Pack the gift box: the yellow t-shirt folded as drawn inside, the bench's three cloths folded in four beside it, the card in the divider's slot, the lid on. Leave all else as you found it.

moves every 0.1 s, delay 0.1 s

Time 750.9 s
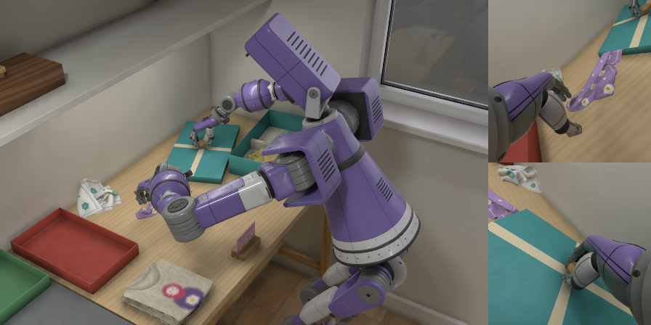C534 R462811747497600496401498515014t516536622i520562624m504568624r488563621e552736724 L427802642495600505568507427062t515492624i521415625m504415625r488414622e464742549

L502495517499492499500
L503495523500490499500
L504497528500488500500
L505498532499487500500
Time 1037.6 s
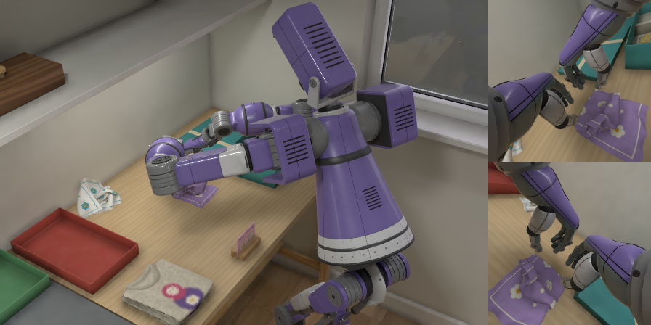C534 R455802695494600495407497536026t515529624i521569625m504570625r487569621e556745696 L443802682508600505532502405024t515471623i521433625m504432625r487431622e449732585

R500521500499499501500t500496501i500501500m500499500 L500520501500501499500
R501521499i500501500 L503521498
R503520499i500501500 L504520497
R503516498e501504498 L505516497
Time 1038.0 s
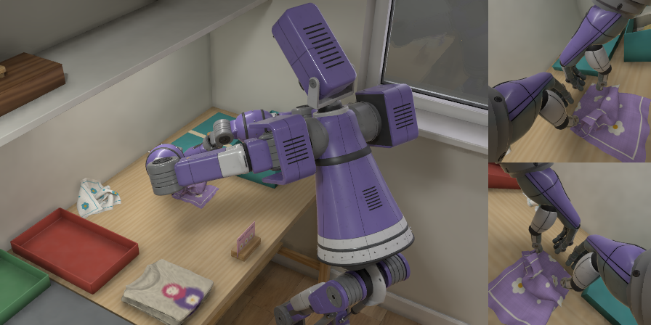C534 R456810695493600493406496534028t515526624i521569625m504569625r487569621e556750693 L443810682510599504531501405028t515474624i521432626m504431626r487431622e449735587

R503510499500500500500 L504510497
R502505499 L502505498
hold
hold
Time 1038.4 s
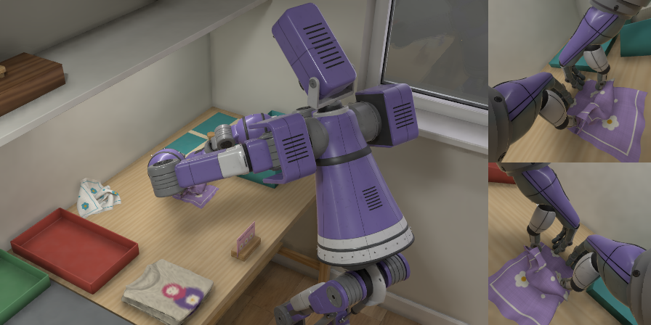C534 R457814694493600493406496534029t515525625i521569625m504569625r487569621e556751693 L445814681510599505531501405028t515474624i521432626m504431626r487431622e449737587

hold
R500501500 L500501500
R501502500 L501503499
R501504499 L502504499
R502505499 L502505498
R501504499 L502505498
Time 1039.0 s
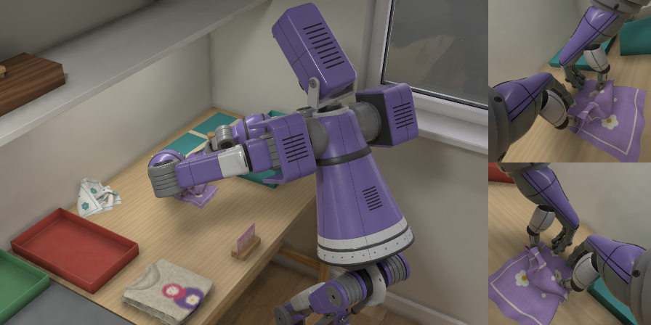C534 R457815694493600493406496534029t515525625i521569625m504569625r487569621e557752693 L445815681510599505531501405028t515474624i521432626m504431626r487431622e450737587

R501503499
hold
hold
Rt500499500
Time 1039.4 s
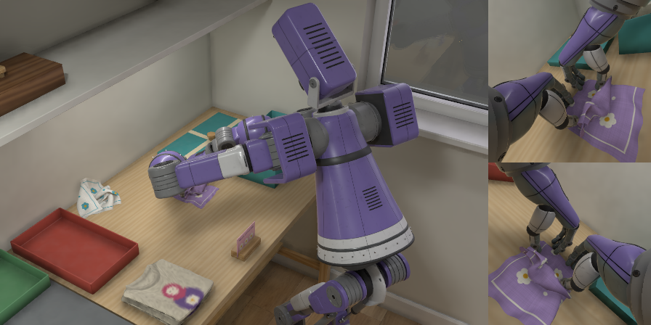C534 R457816694494600493406496534028t515526624i521569625m504569625r487569621e557752693 L446816681510599505531501405028t515474624i521432626m504431626r487431622e450737587

L500501500i500499499
Rt500503500i500497500m500498500r500498500 Lt500498500i500504499m500504499r500504500
R501501500t500505500i500495500m500496500r500496500 L501501499t500496500i500505500m500506499r500506500
Ri500495500m500496500r500496500 Lt500496500i500503500r500506500
R501501500t500505500i500494500m500496500r500496500 L500501498t500496500i500504500m500505500r500506500
R501501500t500504500i500494500m500495500r500496500 Lt500496500i500504500m500504500r500506500
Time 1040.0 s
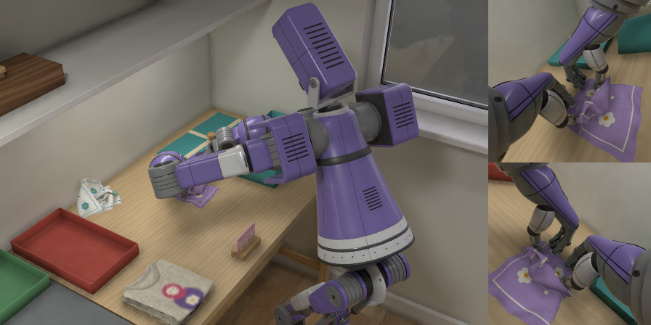C534 R458816693494600493406496534020t515529624i521564626m504565625r487565621e557752693 L446816680510599505531501405020t515471624i521436625m504437625r487437622e450737587

R501501500t500504500i500494500r500496500 L500501498t500496500m500504500r500506500
R501501500t500505500i500494500m500495500r500495500 Lt500496500i500504500m500505500r500506500
R501501500t500505500i500493500m500495500r500495500 L500501499t500495500i500505500m500505500r500506500
R501501500t500505500i500493499m500495500r500495500 L501501499t500495500m500505500r500506500
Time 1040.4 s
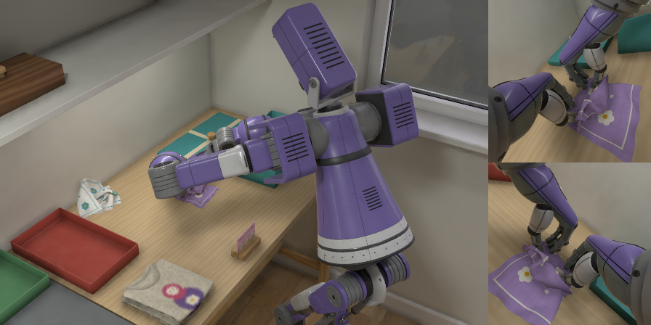C534 R458816693493600493406496534010t515534625i521558626m504560625r487560621e558753693 L446816680510599505531501405011t515467624i521441625m504442625r487444622e450737586

R501501500t500506500i500492499m500495500r500495500 L501501498t500495500i500505500m500505500r500506499
R502502500t499507499i500492498m500494499r500495500 L500501498t500495500i500505500m500506500r500506499
Rt499508499i500492498m500493499r500495500 Lt499495500i500505500m500506500
Rt499504499i500496499m500493499r500495500 Lt499494500i500506500m500506500
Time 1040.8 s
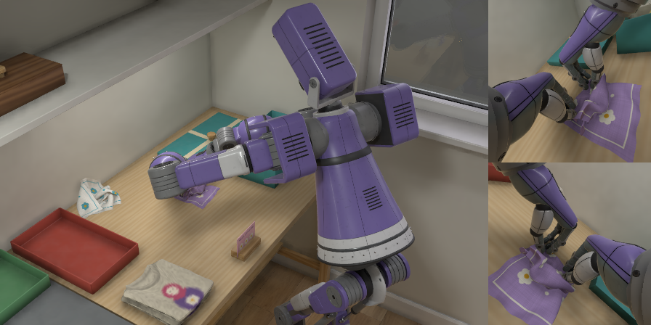C534 R458816693493600493406496534004t516536626i522553626m504556626r487554622e558753694 L446816679510599505531502405000t516462625i521446626m504447626r487452621e450737586

Rt499506498m500498499r500495500 L499502499t500494500i500506499m500506499
R501503501t501518494i498490496m501495497r500495500 Lt500493500m500502499
Rt502530488i498483493m501492496r500497500 Lt500491498i500505499m500504498
Rt504538482i497478490m501489495 Lt502479492i498513495m501509496
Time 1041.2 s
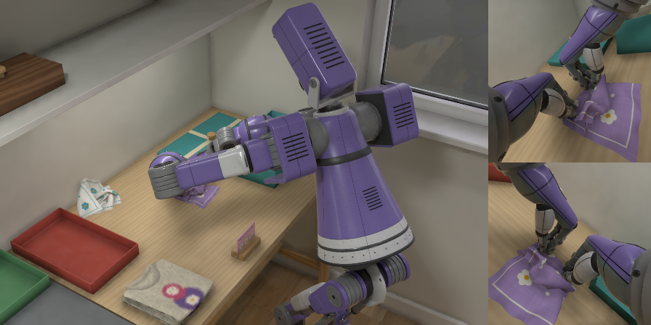C534 R458816693493600493406496534001t516537625i521552626m504554626r487548622e558753694 L446816679510599505531502405000t515460626i521450626m504449627r487453621e450737586

Lt503467485i497520491m501513494
Lt504465482i497522489m502513493
Lm502509495
hold
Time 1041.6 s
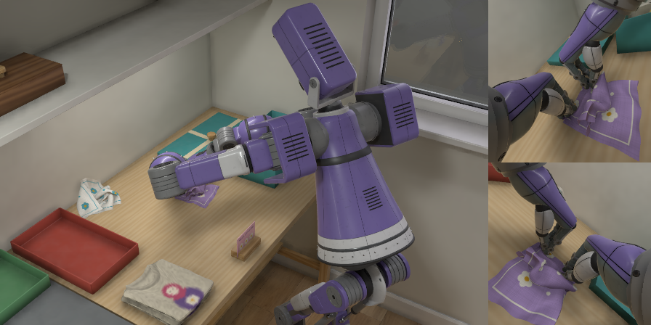C534 R459815693493600493406496534000t515539625i522551626m504552625r487547622e558753694 L446816679510599505531501405000t512453624i522451625m503455624r487453621e450737586

Lt506469484
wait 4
R501501501 L500499500
R501498501 L500496500
R501495501 L500493500
R501492500 L501490500
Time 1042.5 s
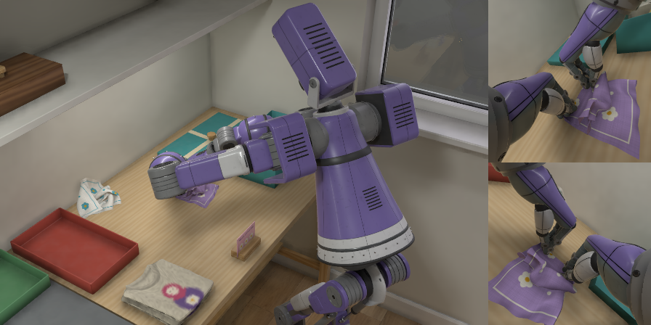C534 R459815693493600493406496534000t514540625i522551626m504552625r487547622e558753694 L446815679510599504531501405000t513451624i522452625m503454625r487453621e450737585

R500489500t505534483 L502489500
R500488500i496479490 L501488499
R500489500 L501489499
R500490500 L501490500t502505501i499498501m501496501r500496500
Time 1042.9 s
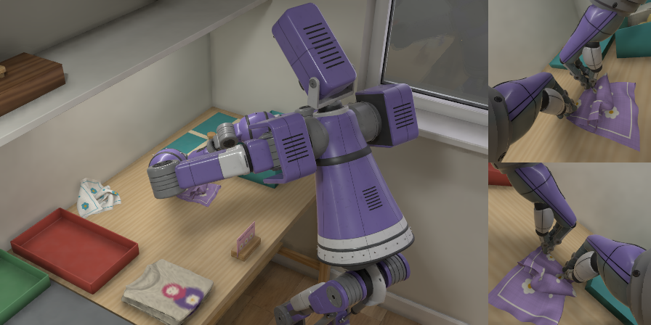C534 R459811693493600493406496534000t514542625i522550626m504552625r487547622e559751696 L447811679510599505531501405000t513451624i522452625m503454625r487453621e450735584

R500492500 L501492500t501506501i500497501m501495501
R501495500 L501495500t501506500
R501497500 L500497500m500497501
L500499500t500503500
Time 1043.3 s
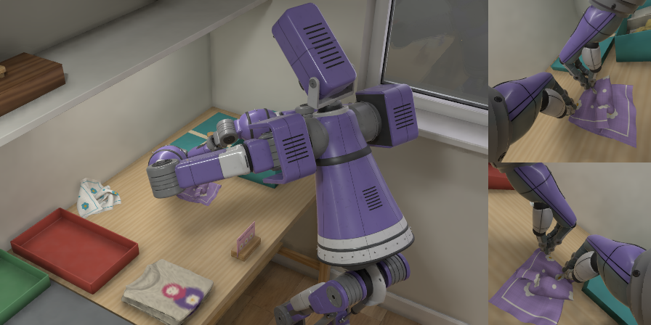C534 R459808693493600493406496534000t514542624i523550626m504552625r487547622e559750697 L447808679510599505531502405000t514454624i522448626m504452625r487449621e449734583

Lt500501499i500502499
Lm499497501
Li500501500
Lt500498499m499498501
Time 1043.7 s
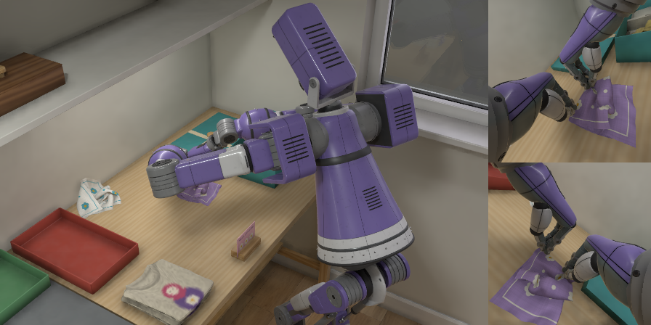C534 R459807693494600493406496534000t514542624i523550626m504552625r487547622e559750697 L447807679510599505531501405000t514456623i522450625m503451625r487449621e449734583

Lt501497499
Lm500501500
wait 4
Li501500500
R499502500 L500499499t501502500i501496501m500499500r500497501
R498504501 L500497499t501514502i501486502m499488501r500491501
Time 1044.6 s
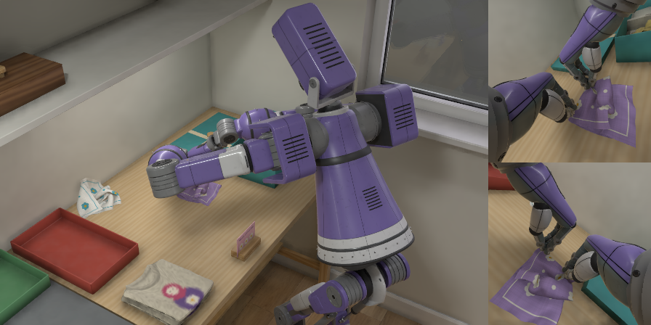C534 R459807693493600493406496534000t514542624i523550626m504552625r487547622e559750697 L447807679510599505531501405000t513456622i523450626m502449626r487449621e449734583

R497507501 L499495498t501525501i501477502m500477501r500481501
R496509501 L499494498t501525501i501476501m501479500r500478500
R495510501 L500493498i499483498m502488499r500485499
R495509501 L500493498i498491498m501493499r500491499
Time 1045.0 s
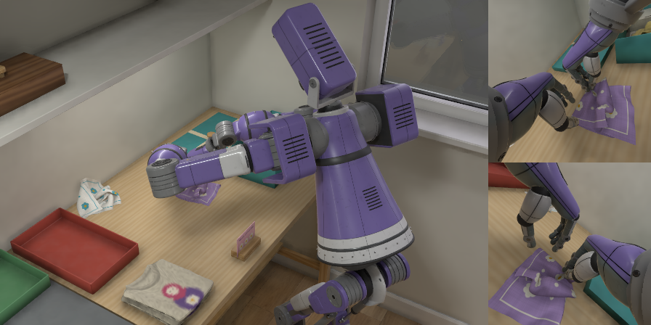C534 R458810693494600493406496534000t514542624i523550626m504552625r487547622e558751695 L447805678510599505531501405038t514481624i524428628m503428626r487428622e449733582

R497507501 L500494498
R498504500 L499496498
R499502500
L500500500t501499500i499501499
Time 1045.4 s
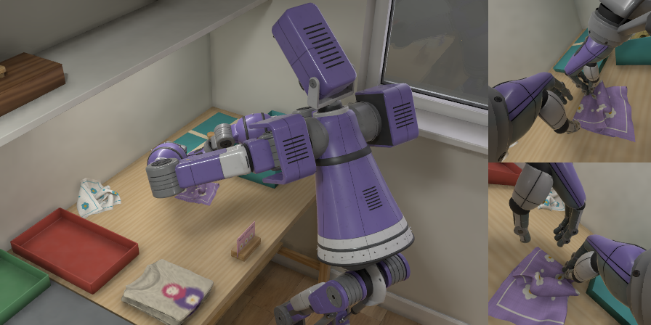C534 R456813693494600493406496534000t514542624i523550626m504552625r487547622e556751693 L447803677510599505531501405048t514485624i522422626m503423626r487422621e449732581

hold
Lm501500500
R500500500i496480490 L500500500
R500498500t504520491i497490496m500499498r499508501 L500497500
R501495499t502494499i500512501m500512500r499521502 L500495500
R502492499t502477501i500522501m500523501r498530502 L500494500
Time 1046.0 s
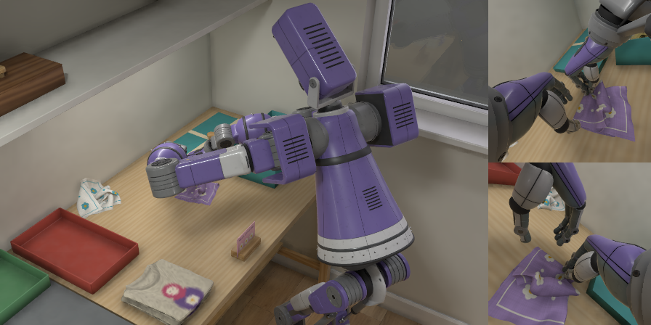C534 R456813693494600493406496534000t513542624i522551626m504553625r487548622e556751693 L447803677510599505531501405046t515484624i521423625m504423626r487422621e449732580

R503489499t503472501i500525499m500520501r500522500 L500495500
R502488499t500478500m500514500r502509498 L500496500
R502487500t500491499r502503498 L500496500
R502487500t500498500i500502500e502491507 L500497500
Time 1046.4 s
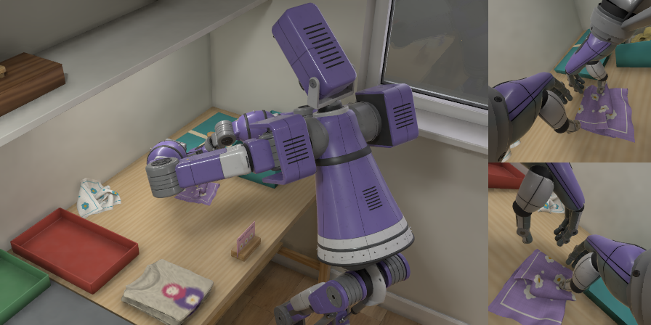C534 R457809693493600493406496534038t516520625i522573626m504574626r486576623e558750695 L447801677510599505531501405046t515484624i521423625m504423626r487422621e449731580

R502486500 L500498500
R501486501t500501500 L500499500
R501487501 L500499500
R501489501 L500499500
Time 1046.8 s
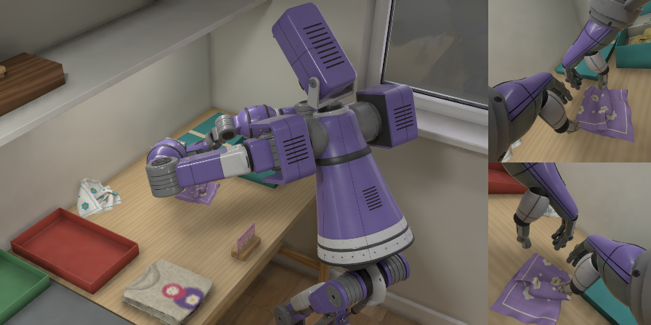C534 R458803693493600493406496534047t515516625i521577626m504577625r488578622e559747698 L447800677510599505531501405046t515484624i521423625m504423626r487422621e449731580

R501492501
R500496501
hold
hold
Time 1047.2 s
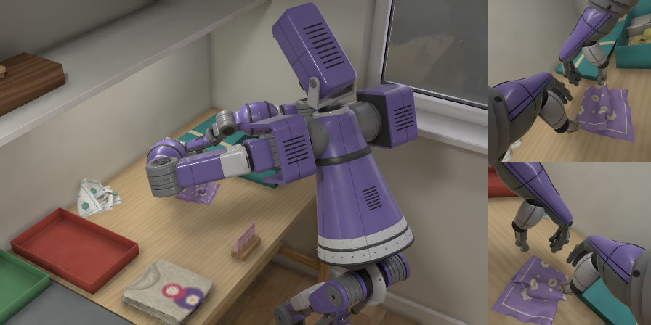C534 R458800694493600493406496534046t515517624i521577626m504577625r488578622e559746699 L447799677510599505531501405046t515484624i521423625m504423626r487422621e449730580

hold
hold
R498500498t500501500i500499500m500499500r500499500 L499499496500501501500
R495500496501501499500 L497498492
R492501493502502499500 L495498488501502501500
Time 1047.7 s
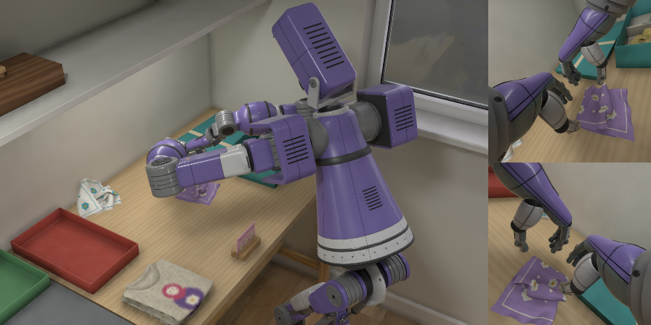C534 R458800693494600493406496534045t515517624i521577626m504577625r488577622e559746698 L447799676509600505530502405046t515484624i521423625m504423626r487422621e450730579

R491502493502502499500 L494497486501502501500
R491504492502502499500 L494497485500503501500
R492505493503502499500 L494496485500503501500
R493506493503503499500 L493496484500503501500
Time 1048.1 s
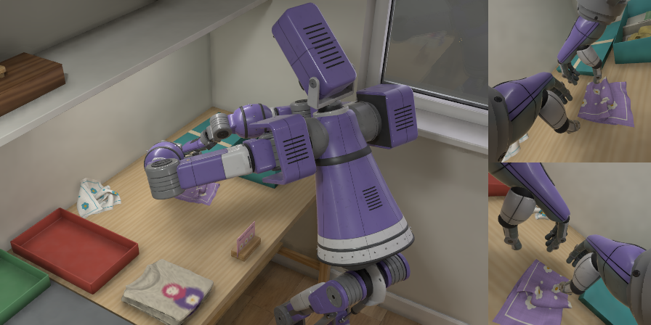C534 R454801690495600496407497537044t516517624i521577626m504576625r488577622e554745694 L444798670508600505527503404046t515484624i521423625m504423626r487422621e450728574

R494506494503503499500 L494495484500503501500
R496507495503502499500 L494495485500503501500
R497509496 L494495485500503501500
R498513496501501500500 L494494484500504500500
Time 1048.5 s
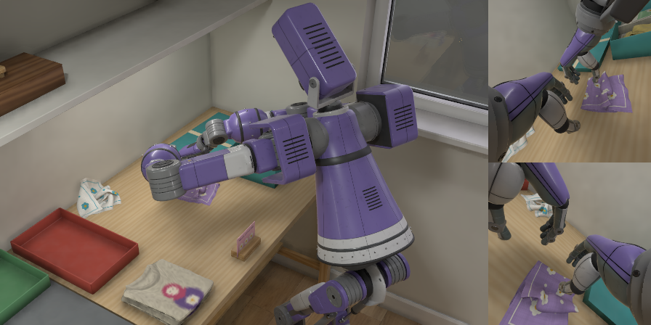C534 R452803688497600501408497540044t515517624i521577626m504576625r488577622e551746690 L441796664506600505523503403046t515484624i521423625m504423626r487422621e452725569

R499517496 L494493484500506500500
R501518497 L494494487500506500500
R503517497 L496496490500505500500
R506514496 L498498495
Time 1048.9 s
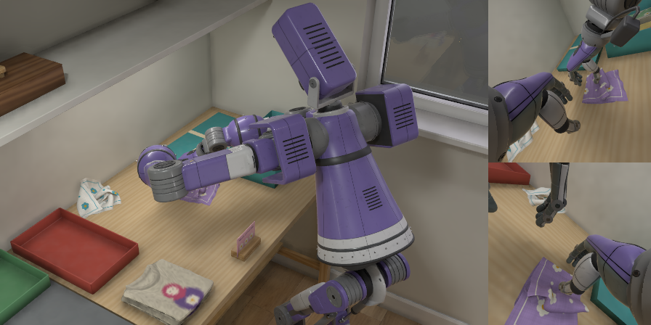C534 R452810687497600501409497541044t515517624i521576626m504576625r488577622e550749686 L439794658506600505515504401046t515484624i521423625m504423626r487422621e454722564

R508510496
R509507496e506502507
R507505497
R504502498
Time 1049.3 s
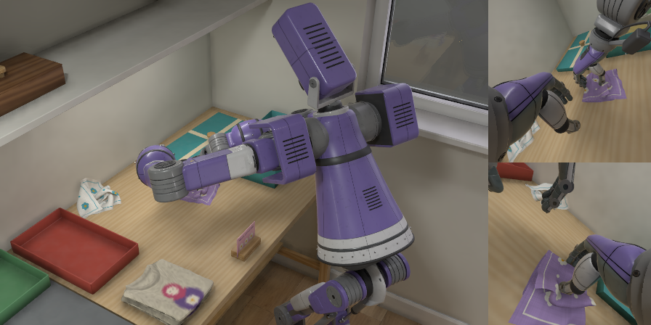C534 R455814685496600501409496541044t516517624i521576626m504576625r488577622e552751688 L439793657506600504514504401046t515484624i521423625m504423626r487422621e454722563

hold
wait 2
R501500500
R502500499
R503501499
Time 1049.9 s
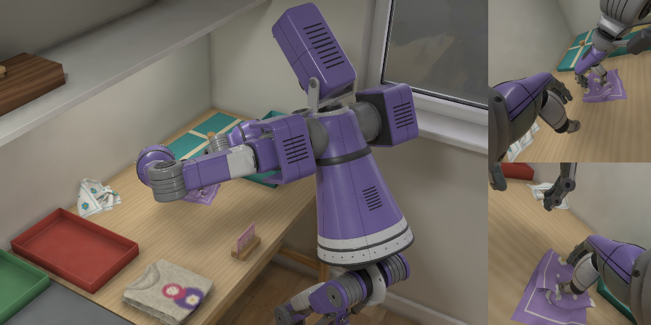C534 R456815685497600501409496541044t516518624i521576626m504576625r488577622e553751689 L439793657506600504514504401046t515484624i521423625m504423626r487422621e454722563

R503502499
R502504499
R501504499
R501504499
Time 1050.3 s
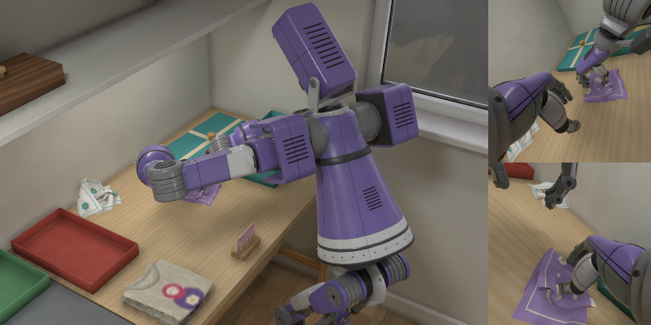C534 R457815684497600501409496541044t516518624i521576626m504576625r488577622e554752689 L439793657506600504514504401046t515484624i521423625m504423626r487422621e454722563

Rt499499500
R500503500t499498500
R500503500
Rt500497501
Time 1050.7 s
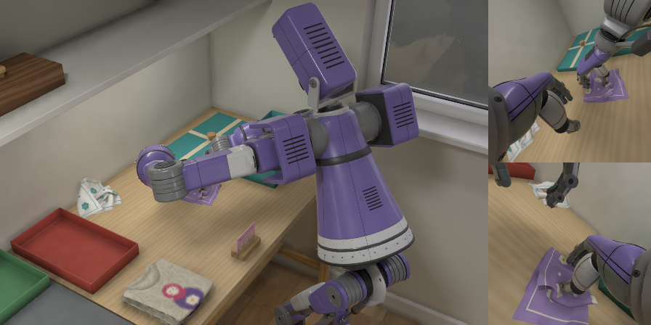C534 R457816684497600501409497541042t515519624i521576626m504576625r488577622e554752689 L439793657506600504514504401046t515484624i521423625m504423626r487422621e454722563

hold
Rt500500501i500496500m500498500r500497500
Rt500504500i500494500m500495500r500495500
R500504501i500494500r500495500
Rt501505500i500494500m500495500r500495500
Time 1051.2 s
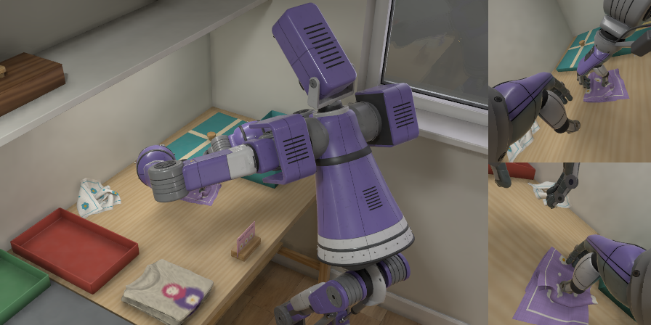C534 R457816684497600501409497541039t514520624i521573626m504574625r488574622e554752689 L439793657506600504514504401046t515484624i521423625m504423626r487422621e454722563

R500503501i500494500m500495500r500495500
Rt500504500i500494500m500495500r500495500
Rt500504500i500494500m500495500r500495500
Rt500505500i500494500m500495500r500495500
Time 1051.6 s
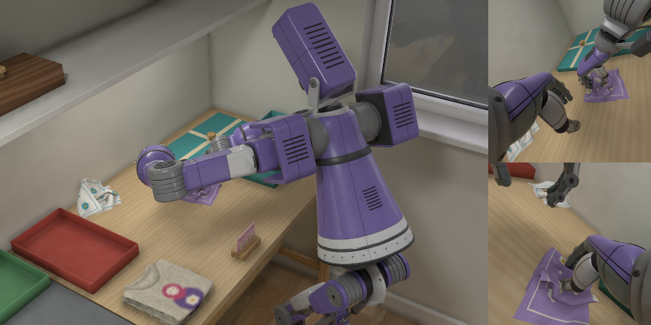C534 R457816684497600501409497541028t515524624i521566626m504568625r488568622e554752689 L439793657506600504514504401046t515484624i521423625m504423626r487422621e454722563

Rt500505500i500494500m500495500r500495500
Rt500505500i500493500m500495500r500495500
Rt500506500i500493500m500495500r500495500
Rt501506499i500493499m500495500r500494500
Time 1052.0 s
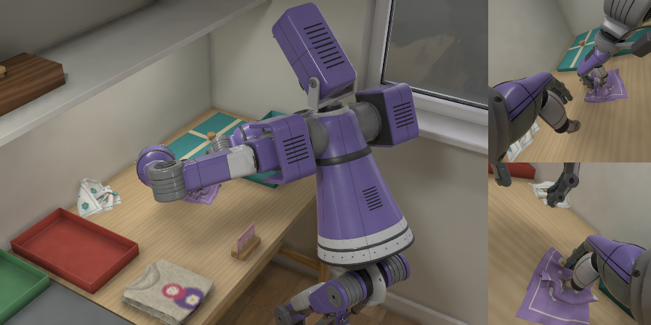C534 R457816684497600501409497541019t515527625i521560626m504563625r488562622e554752689 L439793657506600504514504401046t515484624i521423625m504423626r487422621e454722563

Rt501507500i500492499m500495500r500494500
Rt500507500i500493499m500495500r500494500
Rt500506500i500493498m500495500r500494500
Rt500509499m500495500r500494500
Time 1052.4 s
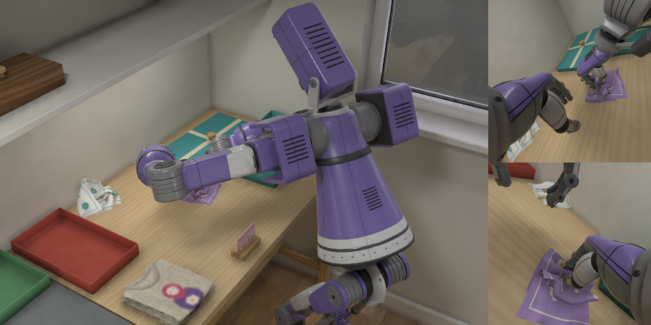C534 R457816684496600501409496541007t515532625i522552626m504556625r488554622e554752689 L439793657506600504514504401046t515484624i521423625m504423626r487422621e454722563

Rt501504499i499498500m500495500r500494499
Rm500494500
Rt501505499m500496500
Rt502518495i499492497m500497498r500499500
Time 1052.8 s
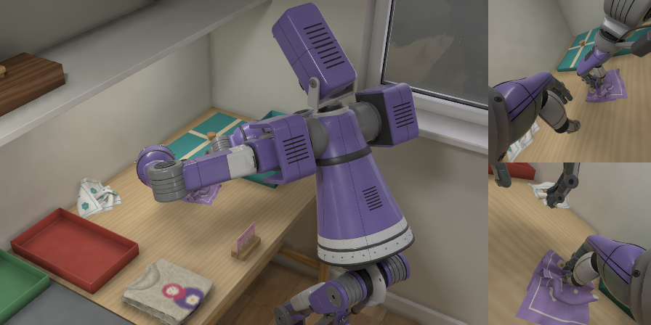C534 R457816684496600501409496541003t514533625i521550626m504551626r488548622e554752689 L439793657506600504514504401046t515484624i521423625m504423626r487422621e454722563

Rt504531489i498486494m501494496
Rt505538482i498481491m501491494
Rt505537483
hold
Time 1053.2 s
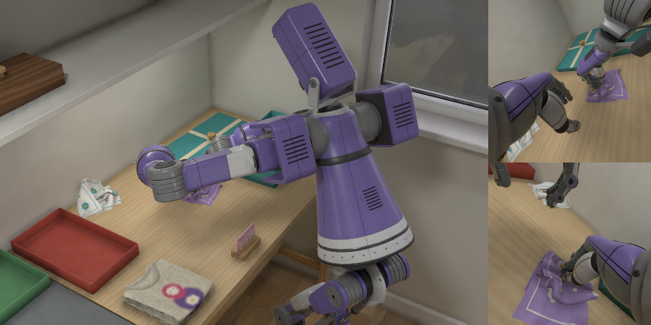C534 R457816684496600501409496541000t515535625i524548625m504550626r488547621e554752689 L439793657506600504514504401046t515484624i521423625m504423626r487422621e454722563

R500503501
hold
R499503501
hold
